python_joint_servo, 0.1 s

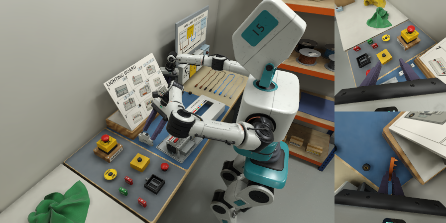R joints 84 21 -80 30 -99 77 -115, 702 -295 27, 22 4 -98, 81 55 20, 11. L joints 111 31 -109 102 -104 101 126, 524 254 149, 32 53 -79, 86 -52 0, 68. Torso joints 338. Base. Camera 111 895 926, 33 -69 -65, -91 -42 -2
right.servo_j([1.473, 0.360, -1.400, 0.523, -1.731, 1.336, -2.002])
right.gripper.move(0.011)
left.servo_j([1.945, 0.533, -1.907, 1.788, -1.813, 1.771, 2.197])
left.gripper.move(0.068)
torso.move(0.338)
base.move(0.000, 0.000, 0.000)

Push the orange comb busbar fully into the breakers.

right.servo_j([1.505, 0.492, -1.396, 0.750, -1.727, 1.398, -1.889])
right.gripper.move(0.000)
